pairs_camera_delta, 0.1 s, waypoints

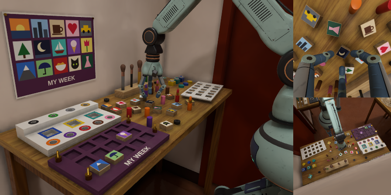R 19 -17 999, -4 94 33, -91 -17 38, 49, tips 0 -32 146, 29 16 147, -29 16 147. Base. Camera 370, 4 -94 -33

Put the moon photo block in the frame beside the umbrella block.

position x=-3 y=+27 z=+7 rotation rx=+0.2 ry=-0.3 rz=+0.0 grip=+1 thumb thumb_x=+0 thumb_y=+0 thumb_z=+0 index index_x=+0 index_y=-1 index_z=+0 middle middle_x=+0 middle_y=+0 middle_z=+0
